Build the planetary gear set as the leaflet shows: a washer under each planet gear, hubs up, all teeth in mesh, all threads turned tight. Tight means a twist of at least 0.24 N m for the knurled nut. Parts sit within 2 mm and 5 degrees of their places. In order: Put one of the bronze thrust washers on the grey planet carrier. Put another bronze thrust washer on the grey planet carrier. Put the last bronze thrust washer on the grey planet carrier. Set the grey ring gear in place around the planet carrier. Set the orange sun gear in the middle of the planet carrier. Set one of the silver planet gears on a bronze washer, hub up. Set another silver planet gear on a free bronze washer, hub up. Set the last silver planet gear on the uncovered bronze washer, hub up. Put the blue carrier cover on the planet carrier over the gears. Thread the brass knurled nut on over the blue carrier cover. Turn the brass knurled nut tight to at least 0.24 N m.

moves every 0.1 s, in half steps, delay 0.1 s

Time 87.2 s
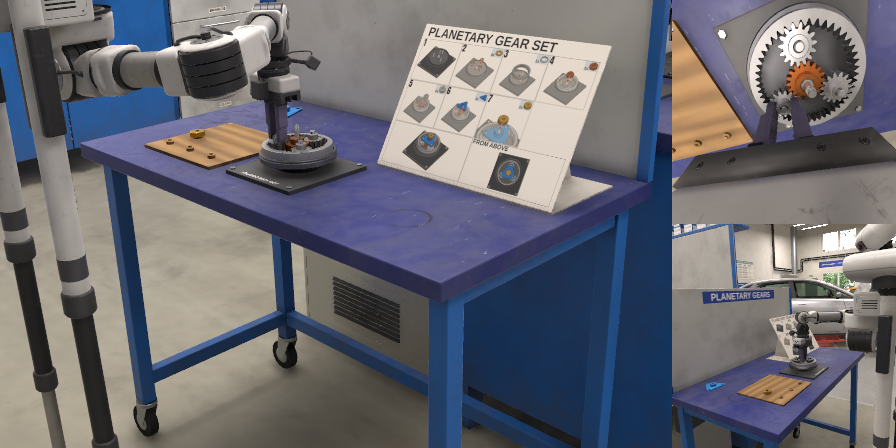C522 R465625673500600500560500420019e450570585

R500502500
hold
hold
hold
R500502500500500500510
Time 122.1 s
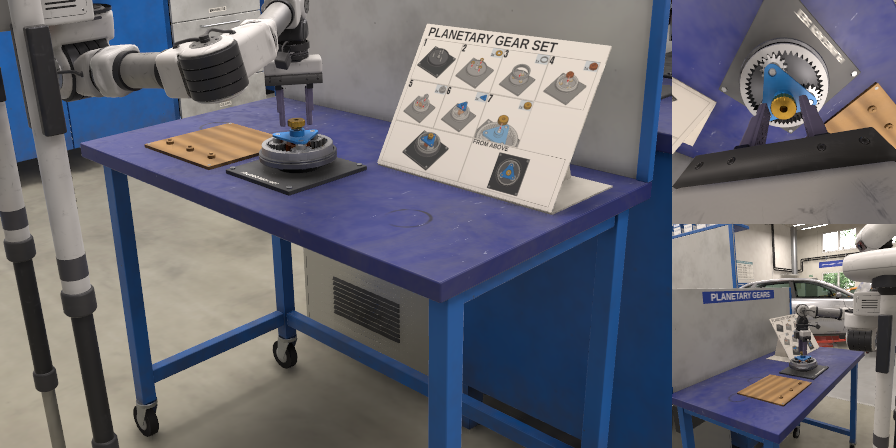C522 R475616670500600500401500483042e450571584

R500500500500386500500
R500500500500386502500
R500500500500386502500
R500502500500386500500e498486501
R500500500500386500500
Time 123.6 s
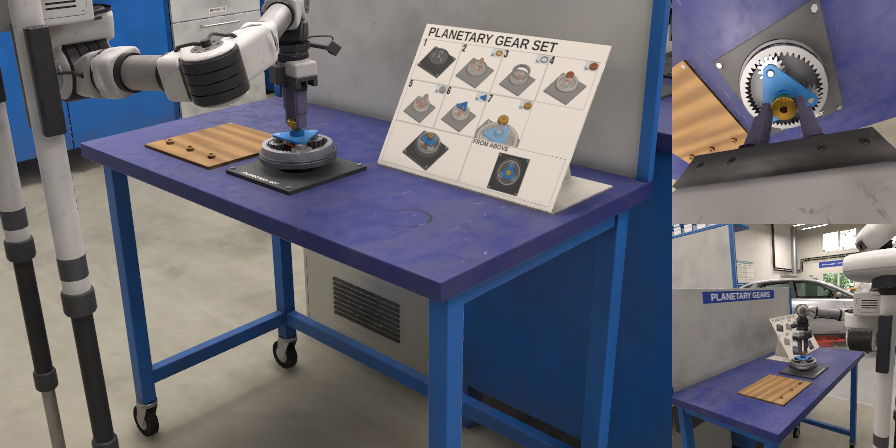C522 R475617670500600500549500413034e450572585

R500500502500546500500
R500500502500586500500
R500500502500610500500
R500500502500616500500
R500500502500616500500
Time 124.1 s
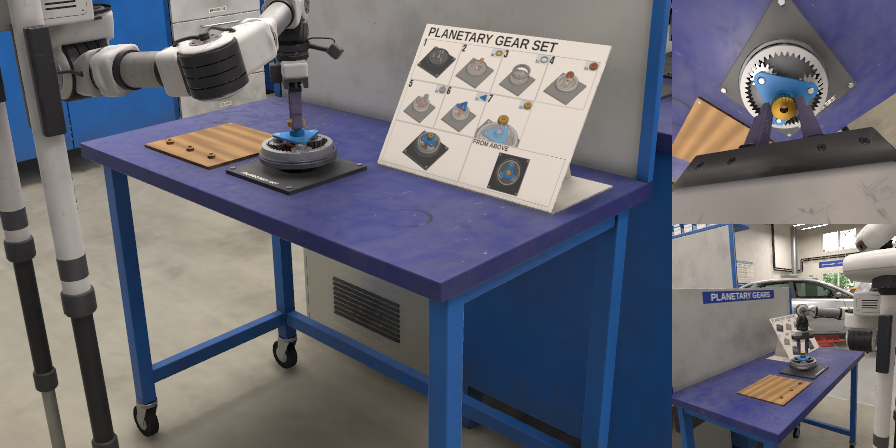C522 R475617670500600500502500400034e450569585

R500500502500614498500
R500500502500616498500
R500500502502616499500
R500500502502616499500
R500500502502614499500
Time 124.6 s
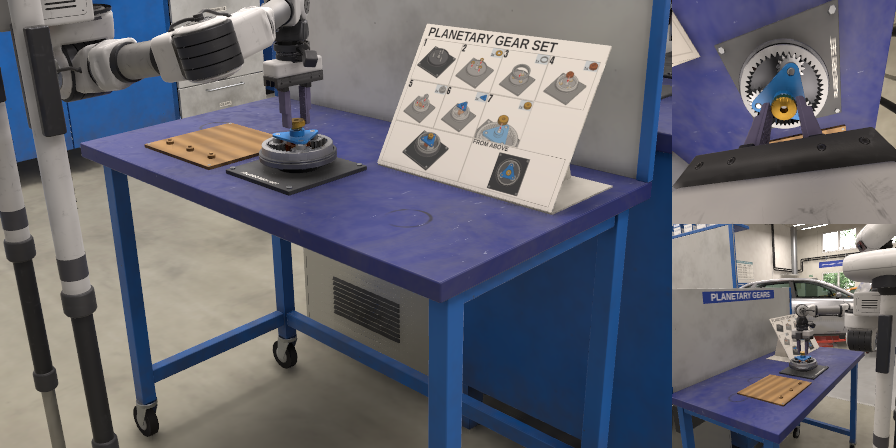C522 R475617670500600500416500446034e448562585

R500500502502614499500
R500500500502614499500
R500500500500614498500
R500500500500614498500
R500500502500616500500
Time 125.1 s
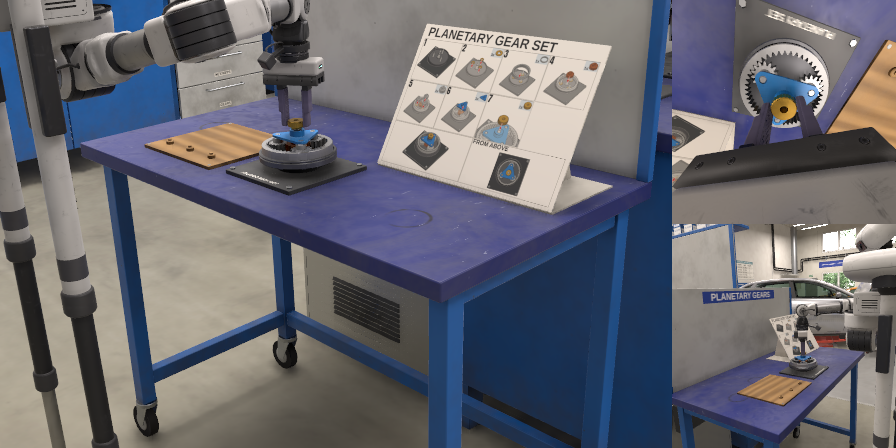C522 R475617670500600500409500542034e446554585

R500500502500616500500e500494502
R500500502500614498500e500502498
R500500500500614498500e500500500
R500500500500614498500e502506499
R500500502500614500500
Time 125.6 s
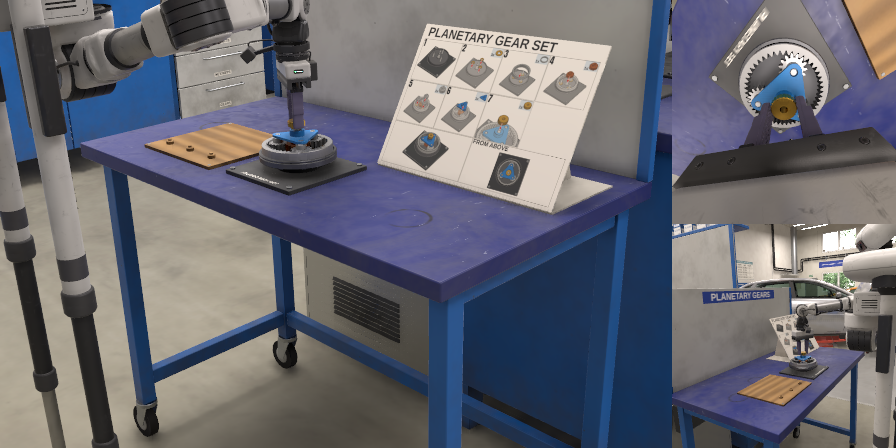C522 R475617670500600500488500599034e445550586

R500500502502614500500e497490503
R500500502502614500500e500502500
R500500502502614500500e500502500
R500500502502614499500
R500500502500616498500
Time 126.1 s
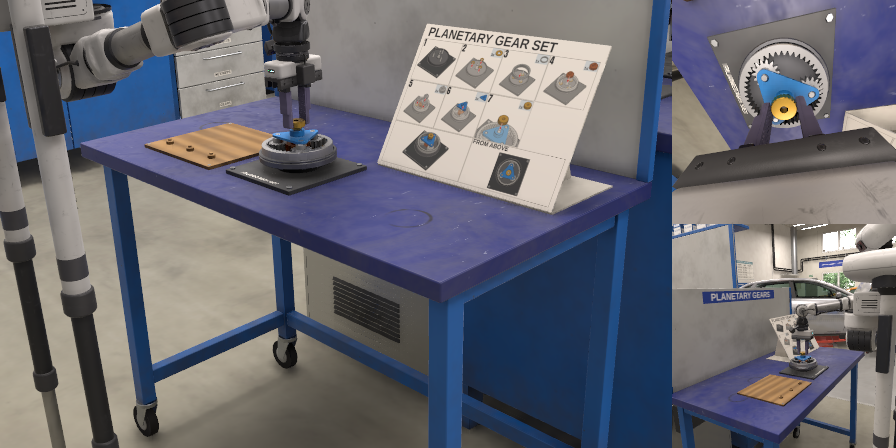C522 R475617670500600500577500564034e445550586

R500500502500608498500e498496500
R500498502502570499500
R500498502502528500500e503516495
hold
hold
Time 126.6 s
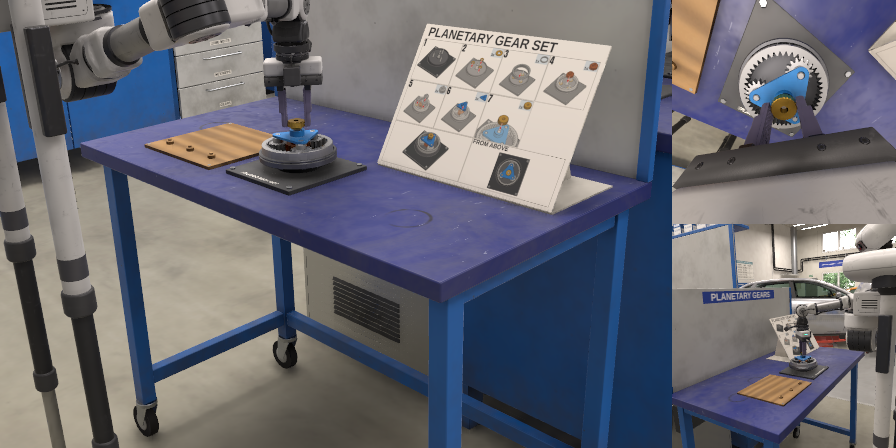C522 R475617670500600500600500497034e444548586

R500500500500500500500
hold
hold
hold
R500500500500500500510
R500500500500500500508
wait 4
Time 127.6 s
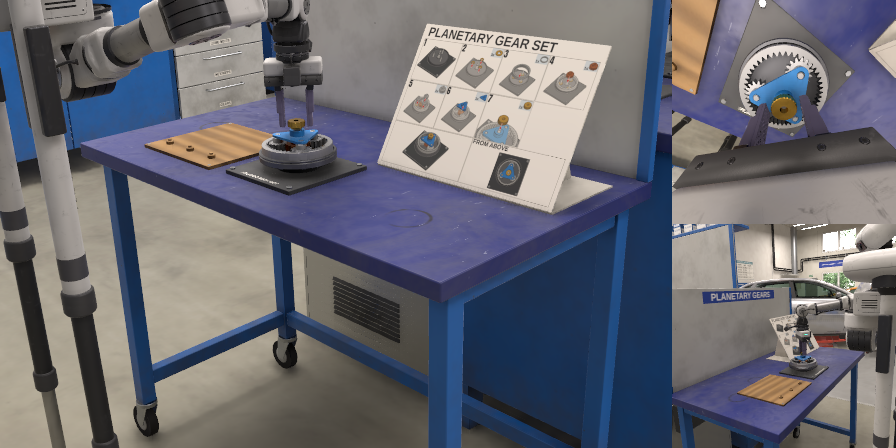C522 R475617670500600500600500497043e444548586

R500500500500496500500
R500500500500464500500
R500500502500420500500
R500500502500394500500
R500498500500386500500
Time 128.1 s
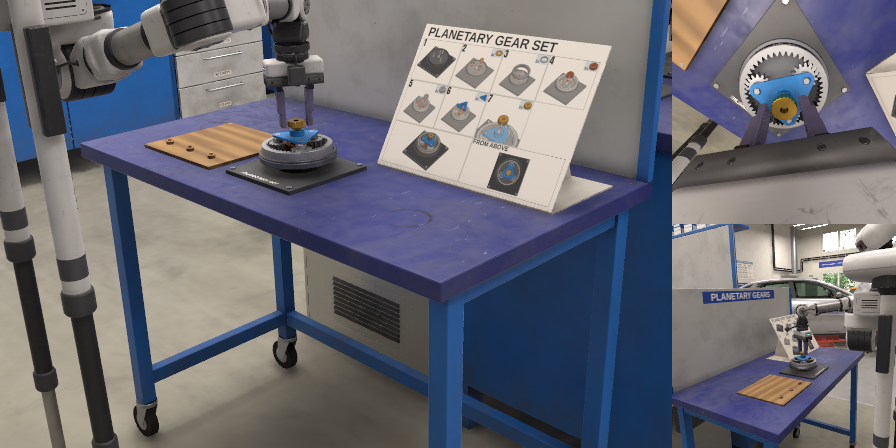C522 R475617670500600500595500532042e445550586

R500500498498386500500e510538494
R500500500500386500500
R500500502500386500500
R500500500498386500500
R500500500498386500500
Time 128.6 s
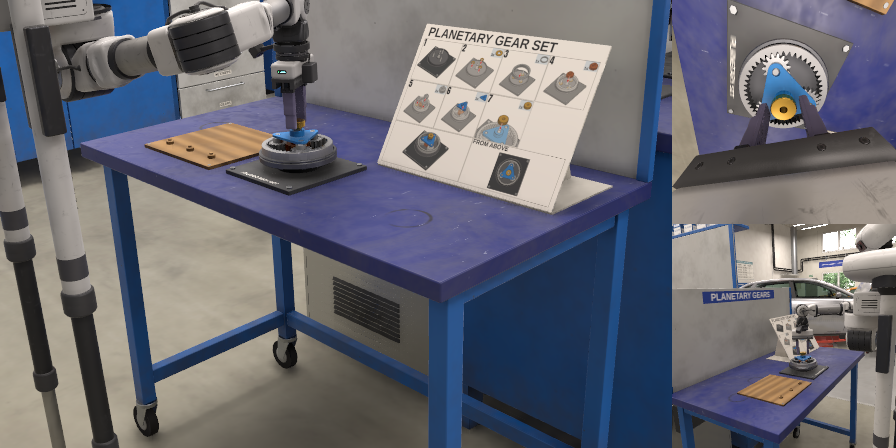C522 R475617670500600501523500597042e447559584

R500500500500386500500
R500500500500386502500e508534500
R500500500498386500500
R500500500498386500500
R500502500500386500500
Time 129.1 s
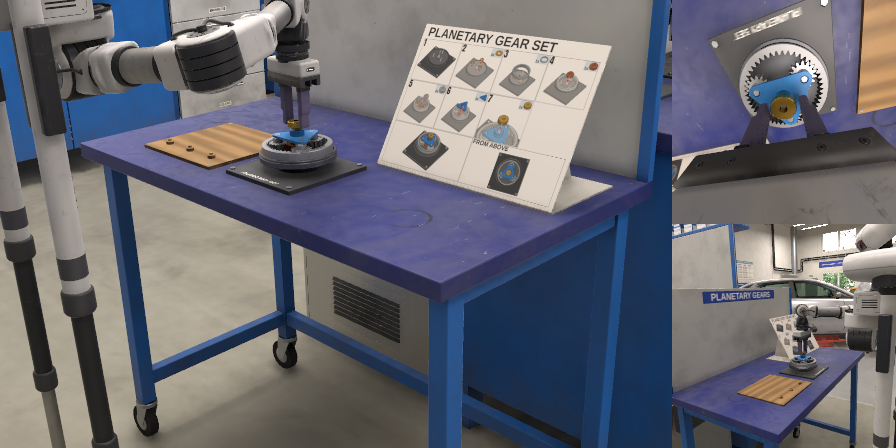C522 R475617670500600500430500572042e449566584

R500500500500386502500
R500500500500386500500
R500500500500386500500e499500498
R500500500500388500500e498486501
R500500500498388500500
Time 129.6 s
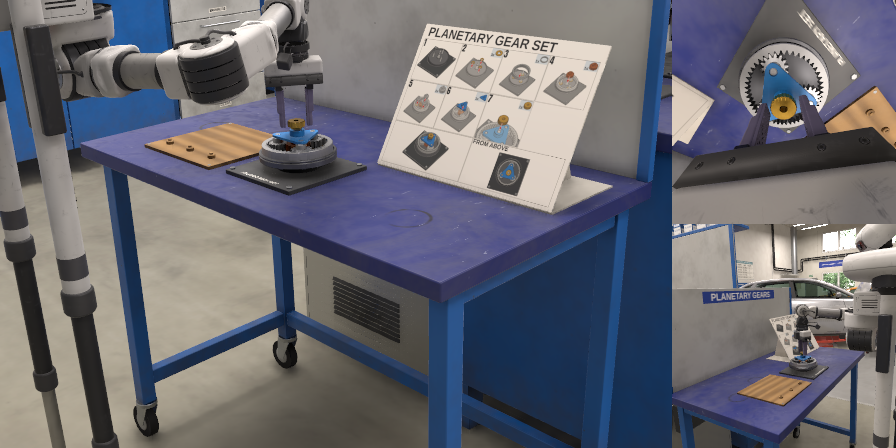C522 R475617670500600500402500479042e450571584

R500500500498386500500
R500500500500386500500
R500500500500386502500e499494498
R500500500500386502500
R500500500498386500500e500496500
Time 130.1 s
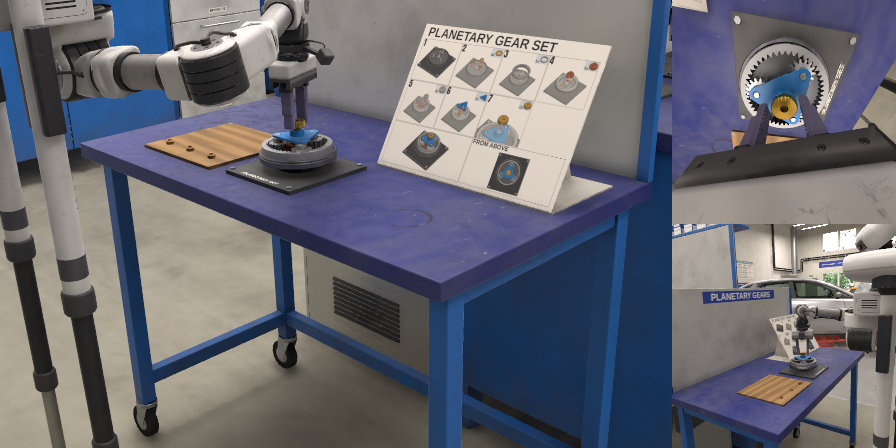C522 R475617670500600500465500406042e450571585

R500500500500386500500
R500500500500388500500e498492500
R500500500500422500500e496480499
R500500500498466500500
R500500500
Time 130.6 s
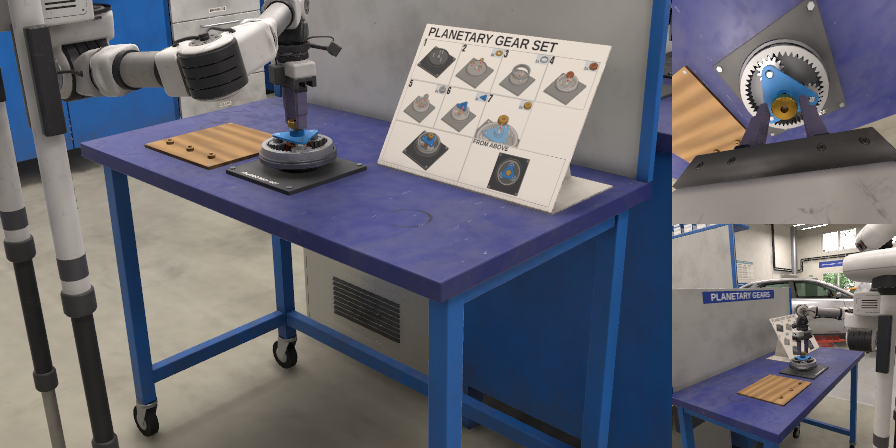C522 R475617670500600500545500411042e450569584

R500500500500500500482
R500500500
hold
hold
hold
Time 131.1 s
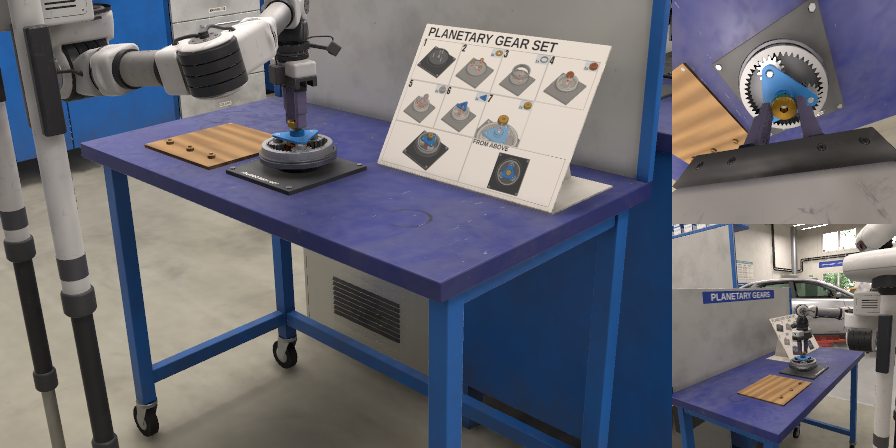C522 R475617670500600500547500412034e450569585

hold
R500500502500502500500
R500500502500536500500
R500500502502578500500
R500500502502606500500
R500500502502614500500
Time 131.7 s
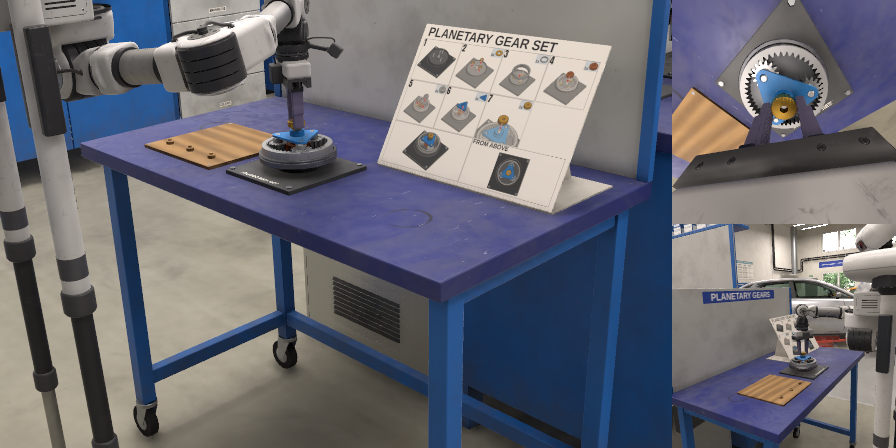C522 R475617670500600500514500401034e449567584

R500500502502614499500
R500500502502614499500
R500500502502614499500
R500500502502614500500
R500500500502614499500e489466502
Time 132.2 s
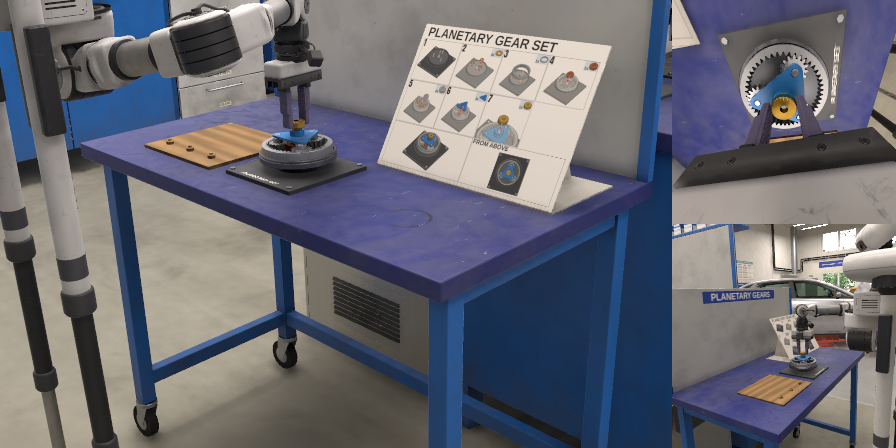C522 R475617670500600500431500428034e448560585

R500500500502614499500
R500500500502614499500
R500500500500614498500
R500500502500614498500e493474504
R500500500500614498500e500496502
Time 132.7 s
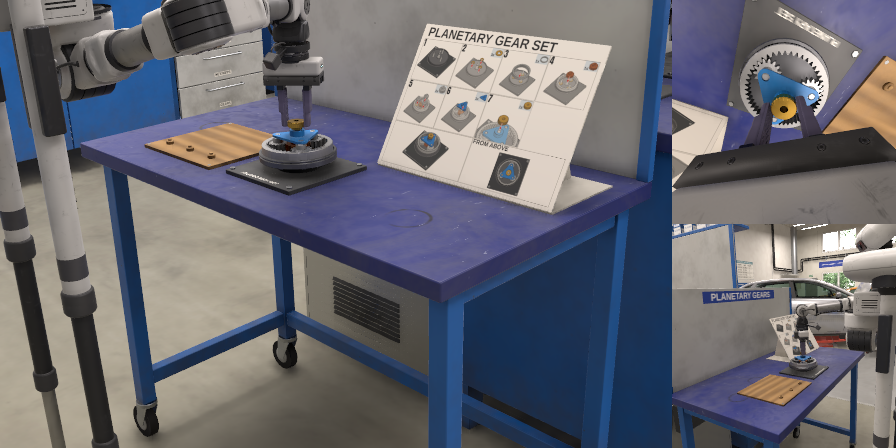C522 R475617670500600500404500529034e445552585

R500500500500612498500
R500500500500612498500e500504498
R500500500500614500500e500504498
R500500502500614500500
R500500502500614500500e504506501
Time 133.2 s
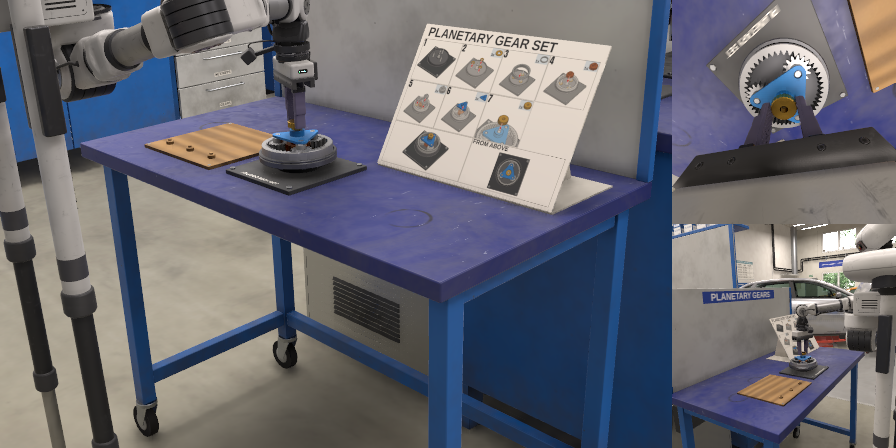C522 R475617670500600500473500596034e445551585

R500500502500614498500
R500500500502614499500e497492503
R500500500502614499500e499502498
R500500502502614500500e500506498
R500500502502614500500
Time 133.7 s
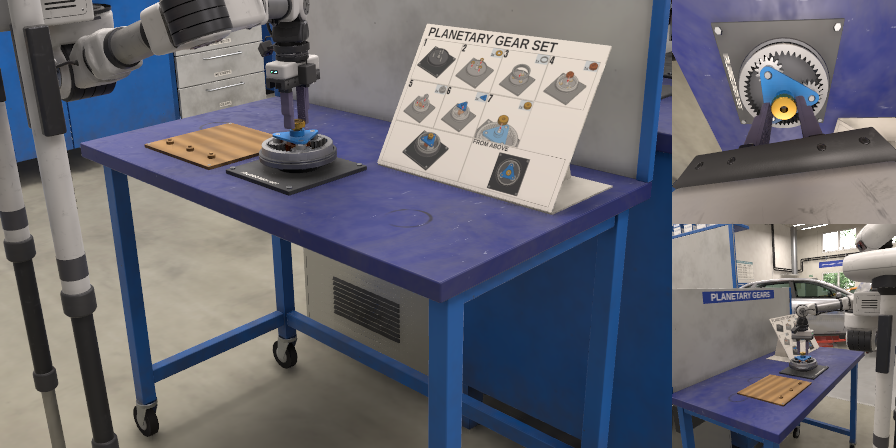C522 R475617670500600500567500574034e445550586

R500500502502612499500
R500500502500610498500e498490501
R500500502500578498500e503514495
R500500502502536500500
hold
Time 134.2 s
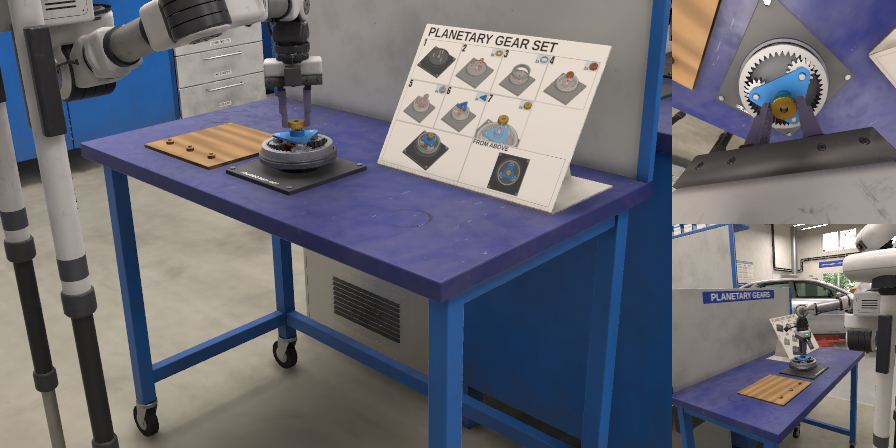C522 R475617670500600499600500500034e444548586

hold
R500500502500498500510
R500500502500498500508
hold
hold
R500500500
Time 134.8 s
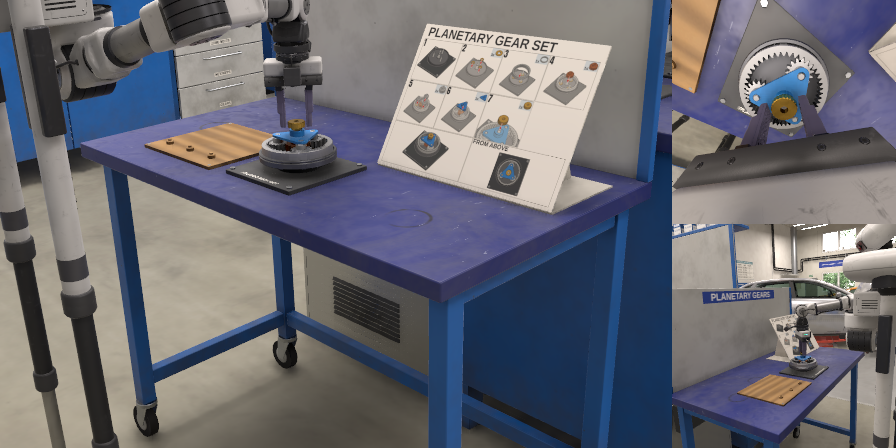C522 R475617670500600500600500499044e445548586

hold
R500500498500484500500
R500500500500444500500
R500500500500408500500
R500500500500390500500
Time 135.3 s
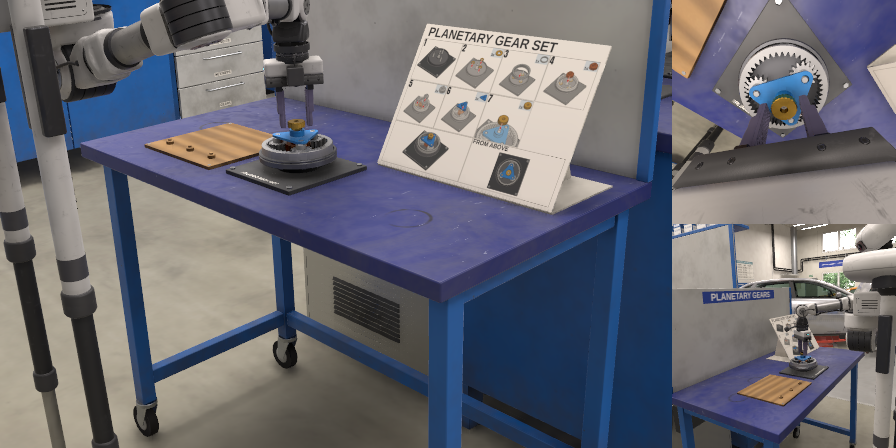C522 R475617670500600500597500524042e445550586

R500500500500388500500
R500500500500388500500e511536498
R500500500498390500500
R500502500498390500500
R500502500500390500500
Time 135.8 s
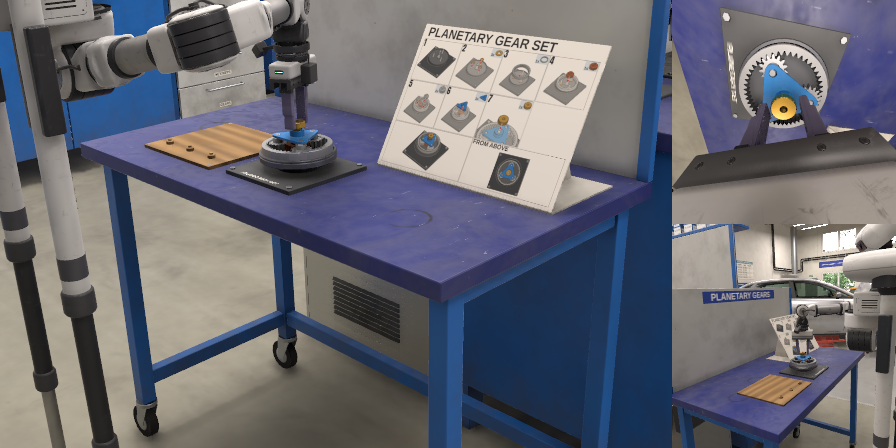C522 R475617670500600500543500590042e447558585

R500500500500388500500e507534497
R500500500500388500500
R500500500498390500500
R500500500498390500500
R500500500498388500500
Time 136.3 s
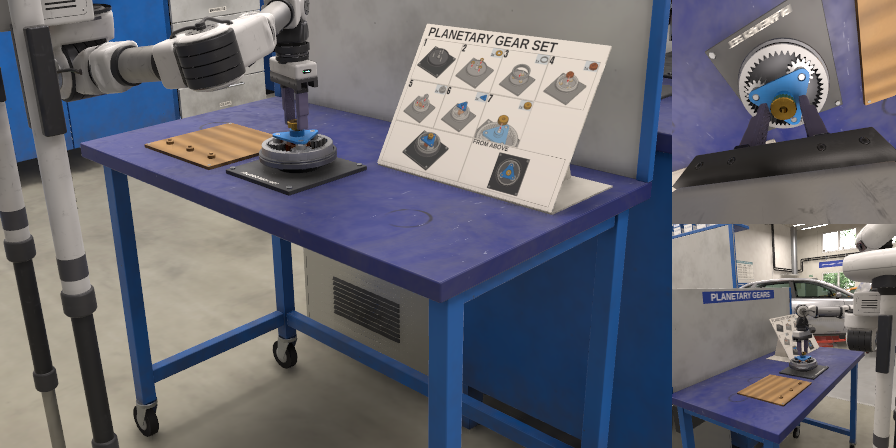C522 R475617670500600500441500581042e449566584

R500500502500388502500
R500500500500390502500e506530501
R500500500500390500500
R500500500500388500500e500502500
R500500500500388500500e496480499
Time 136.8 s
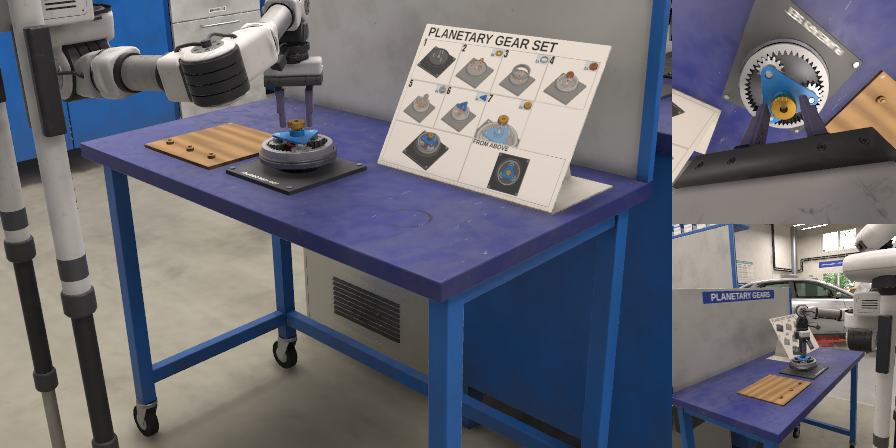C522 R475617670500600500400500496042e450572585

R500500500498390500500
R500500500498390500500
R500500500500388500500
R500500500500388502500e499496498
R500500500500390502500e497484497
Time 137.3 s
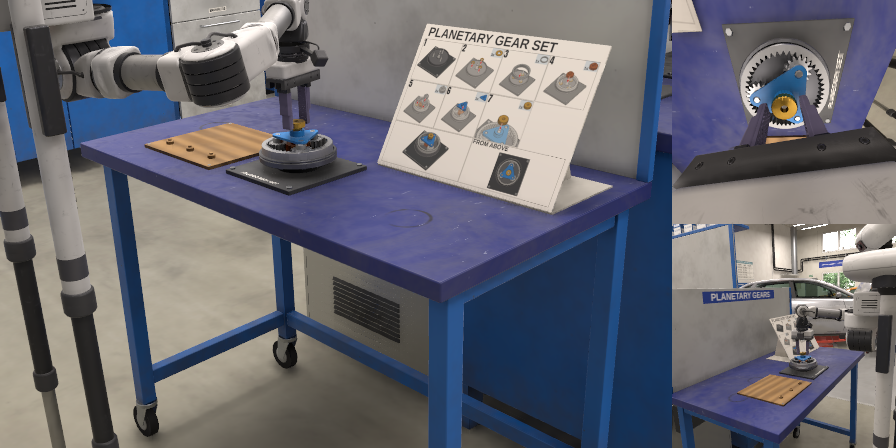C522 R475617670500600500448501414042e450572585

R500500500498406500500
R500500500500446500500
R500500500
R500500500500498500500
R500500500500500500460
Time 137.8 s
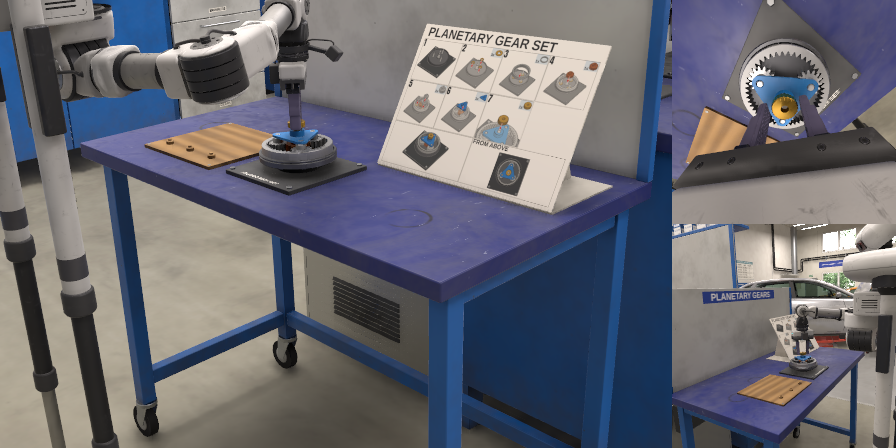C522 R475617670500600500499500400042e450571585

R500500500500500500460
R500500500500500500460
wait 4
R500500500500500500460
hold
hold
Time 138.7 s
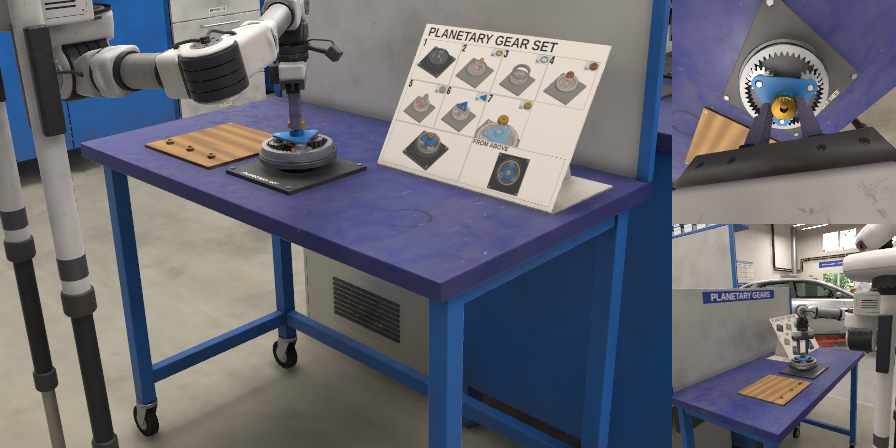C522 R475617670500600500499500400034e450570585

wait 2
R500500502500542500500
R500500502500584500500
R500500500500606500500
R500500500500608498500
R500500500500608498500
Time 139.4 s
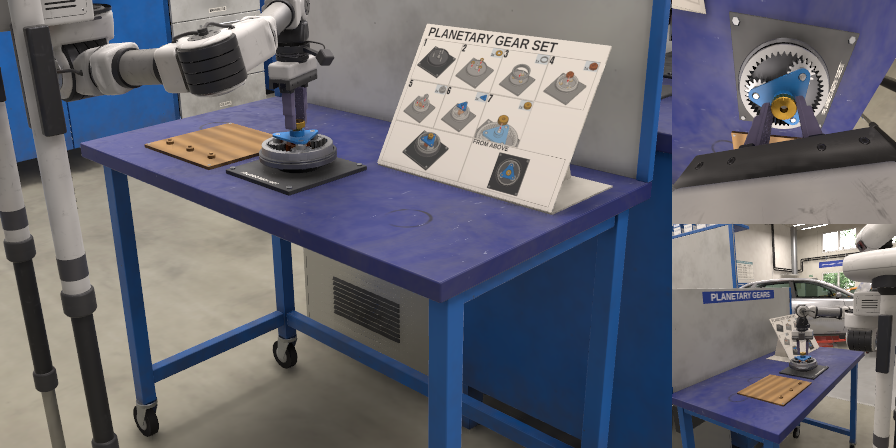C522 R475617670500600500446500416034e449568584

R500500500502608499500
R500500500502608499500
R500500500502608499500
R500500500500608500500
R500500500500608500500
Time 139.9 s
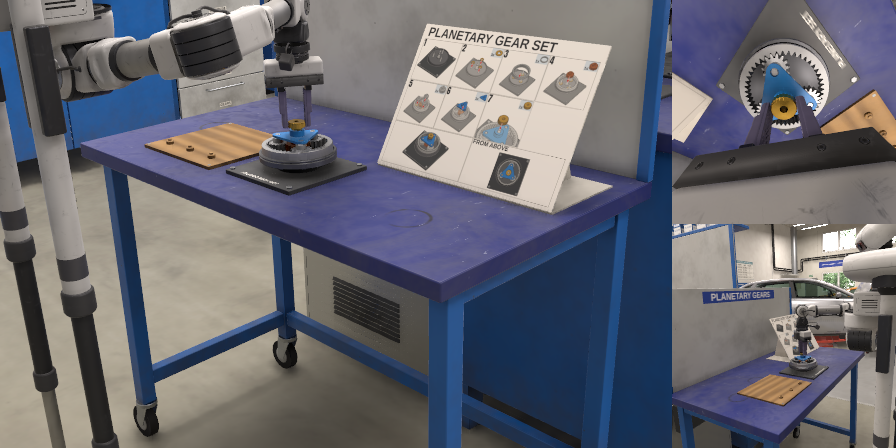C522 R475617670500600500400500495034e448561584

R500500500500608498500
R500500500500606498500
R500500500500606498500
R500500500500608500500
R500500500500608500500
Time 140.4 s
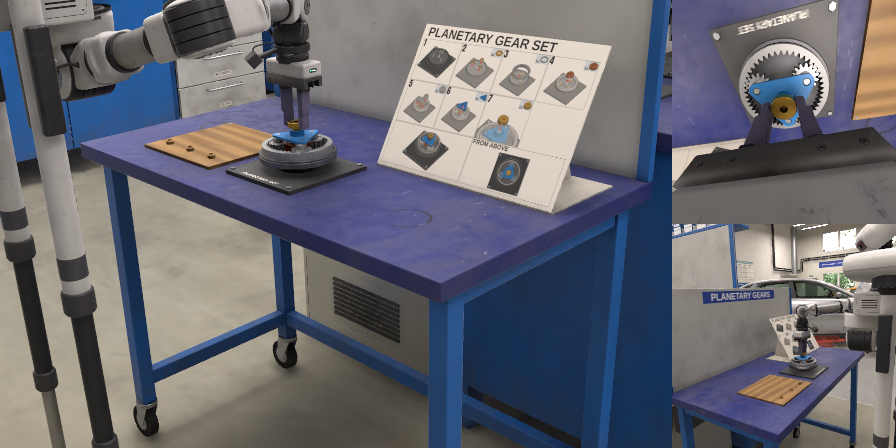C522 R475617670500600500438500578034e446553585

R500500500500608500500e500500500
R500500500500608498500e502510499
R500500502500608498500
R500500502500606500500e500500498
R500500502502602500500e500504498
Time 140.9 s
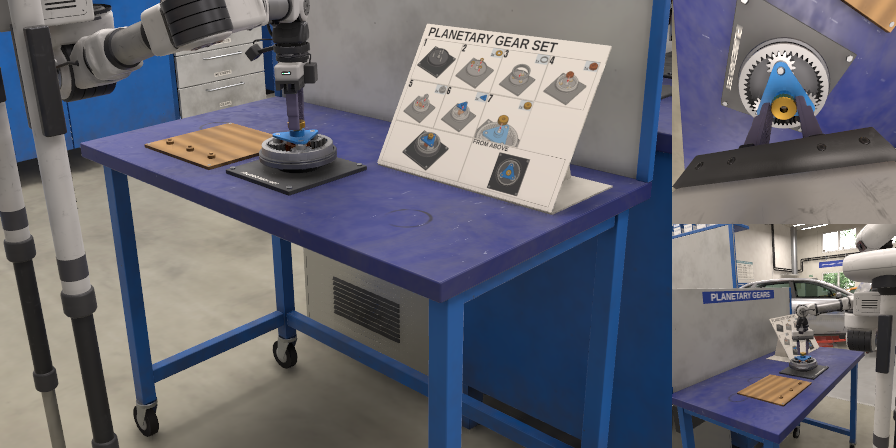C522 R475617670500600500528500596034e445550586

R500500502502580500500
R500500502500556500500
R500500502500542498500e498496500
R500500502502538499500e501512496
R500500502502528500500e506526493
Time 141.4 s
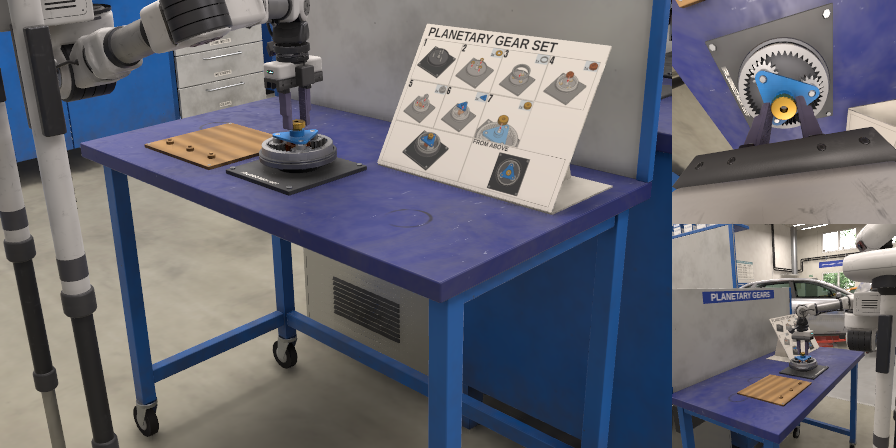C522 R475617670500600499577500564034e445549586

R500500502502518500500
R500500502500514500500e503514495
R500500502500512500500
R500500502500512500500
R500500502502512500500
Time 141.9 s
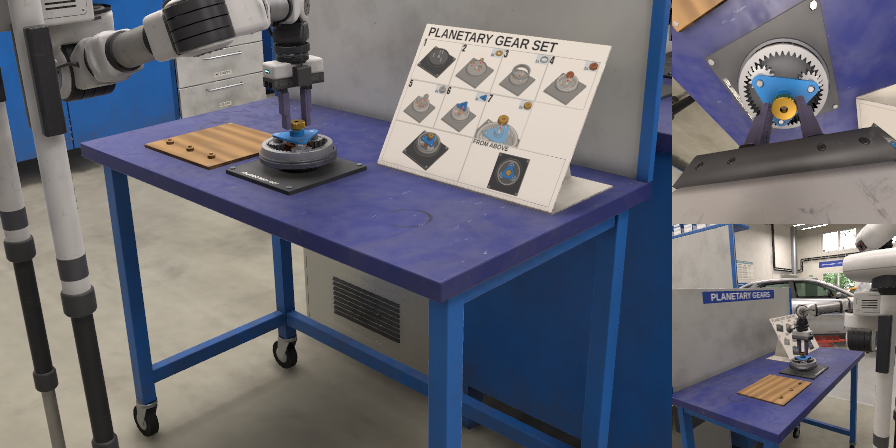C522 R475617670500600500586500552034e446552585

hold
R500500500500506500500
hold
R500500500500504500500
R500500500500506500500
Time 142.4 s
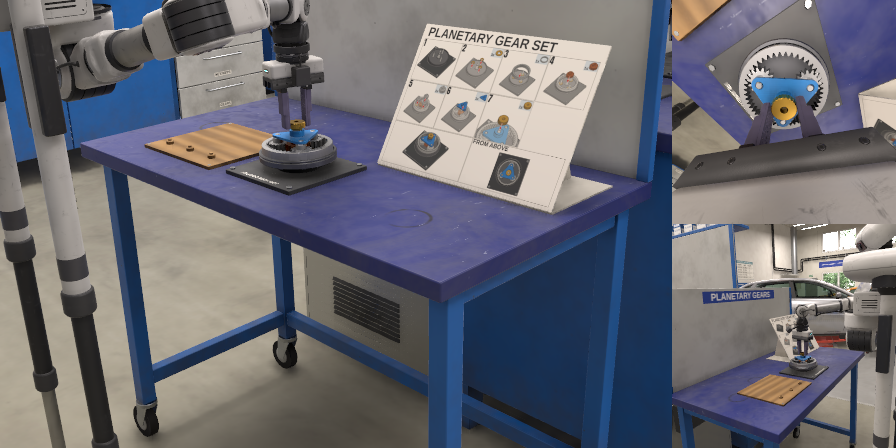C522 R475617670500600500588500547033e446552586

R500500500500506500500
R500500500500508500500
R500500500500510500500
R500500500500512500500
R500500500500512500500
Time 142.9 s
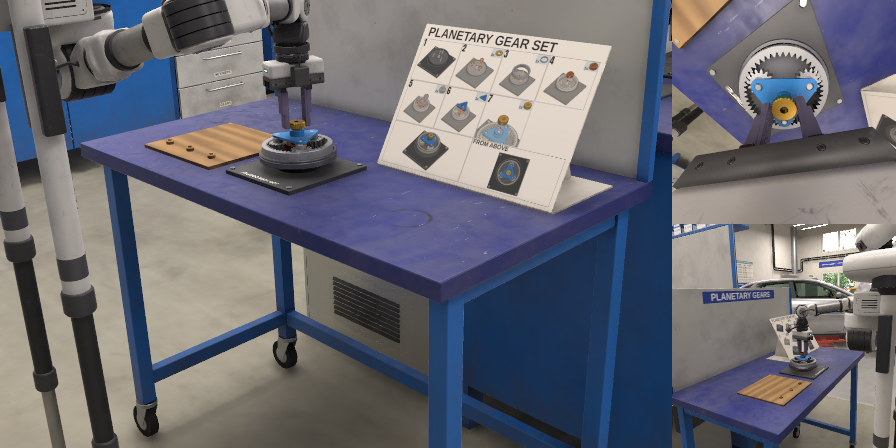C522 R475617670500600500591500541033e445551586

R500500500500512500500
R500500500500512500500
R500500500500512500500
R500500500500514500500
hold
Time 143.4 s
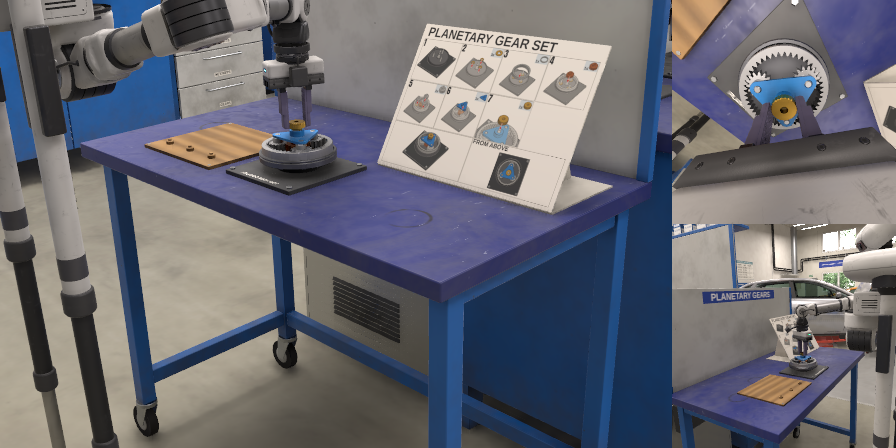C522 R475617670500600500595500533033e445550586

R500500500500508500500
hold
R500500500500506498500
R500500500500506498500
R500500500500506500500
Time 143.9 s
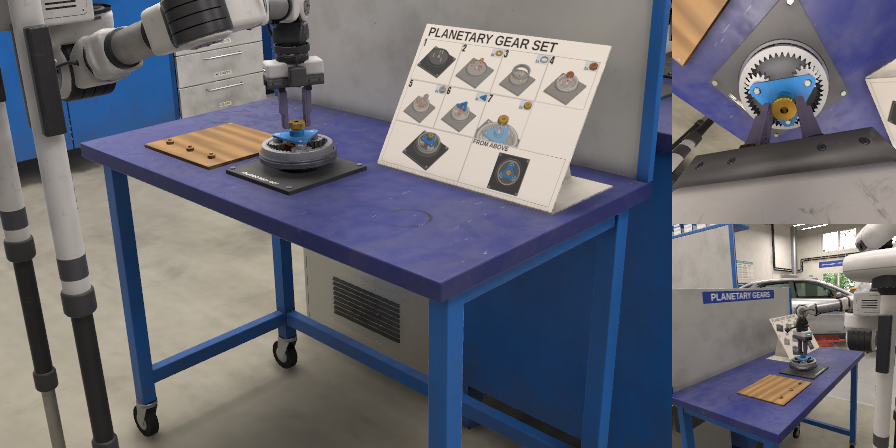C522 R475617670500600500596500527033e445550586

R500500500500506500500
R500500500500506500500
R500500500500508500500
R500500500500500500500
hold
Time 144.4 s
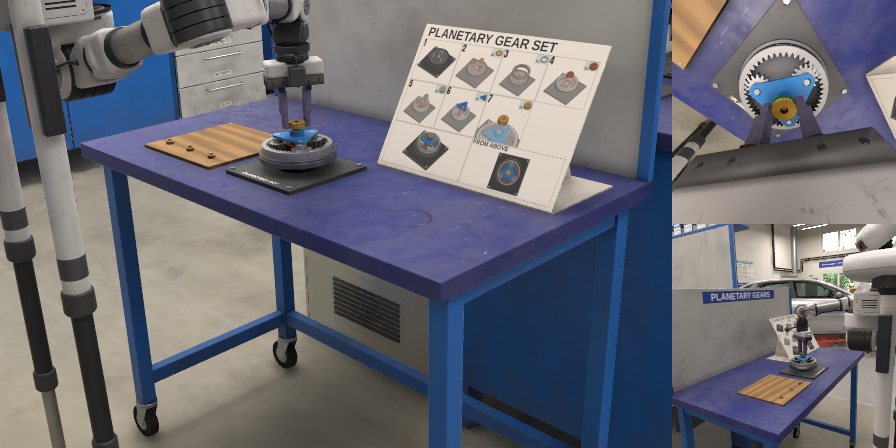C522 R475617670500600500597500523033e445549586

R500500500500496500500
hold
hold
R500500500500498500515
hold
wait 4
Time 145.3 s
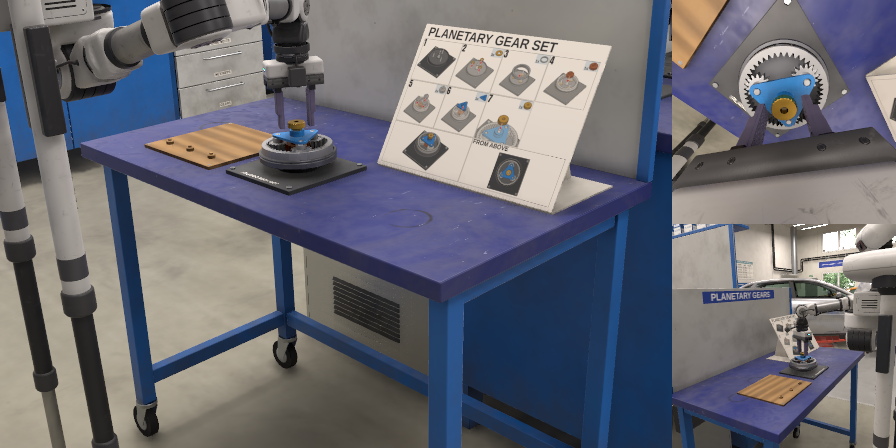C522 R475617670500600500597500525048e445549586

R500496500
R500480500
R500462500
R500442500
R500432502e492482500
R500428502e502504500
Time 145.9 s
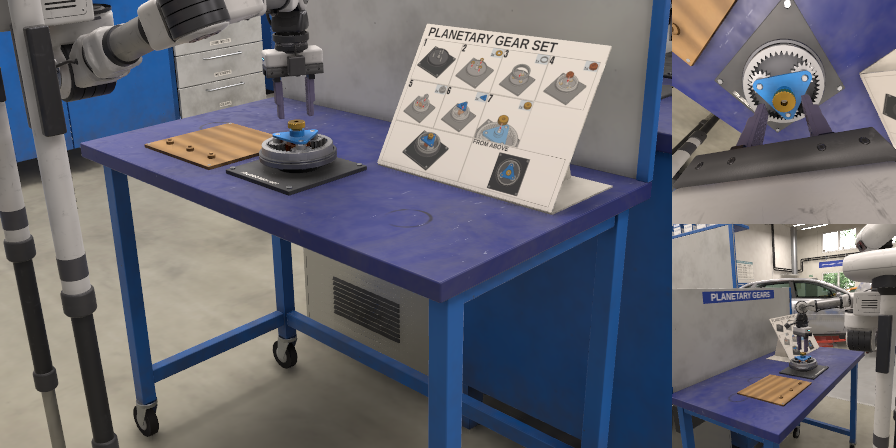C522 R475610670500600500597500525048e444546586

R500434500e506508501
R500448500
R500464500
hold
R500496500
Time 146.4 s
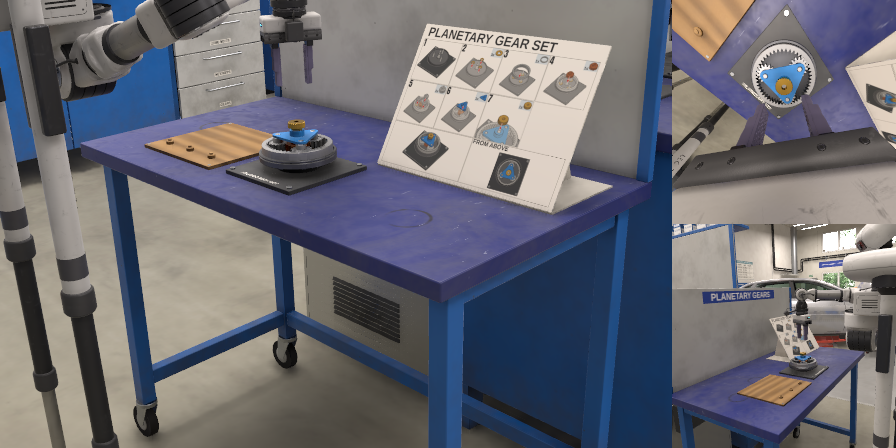C522 R475595670500600500597500525048e443545587

hold
hold
hold
hold
hold
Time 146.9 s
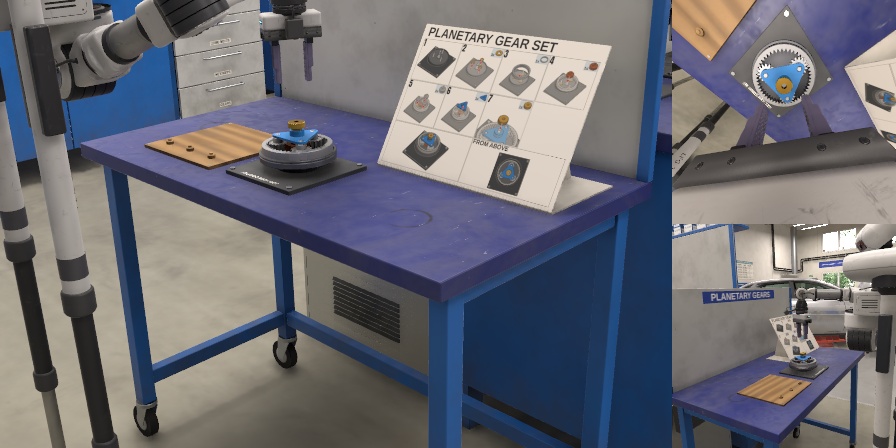C522 R475595670500600500597500525048e443545587

hold
hold
hold
hold
hold
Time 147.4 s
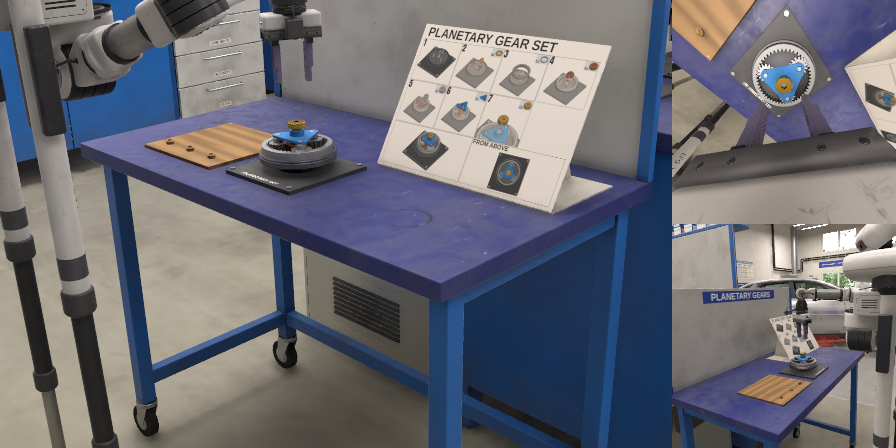C522 R475595670500600500597500525048e443545587

done
